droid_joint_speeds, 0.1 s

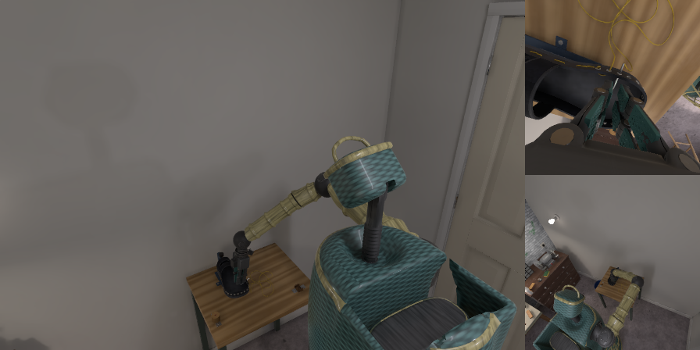R joints 96 6 54 85 -75 -48 153, 730 165 115, -2 15 -99, -99 -14 0, 12. Torso joints 789. Camera -469 522 1313, 82 -35 -45, -42 -91 -5

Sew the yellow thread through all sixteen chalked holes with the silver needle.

[-0.04, -0.02, -0.05, -0.03, -0.01, 0.06, -0.01, 0.89, 0.001]
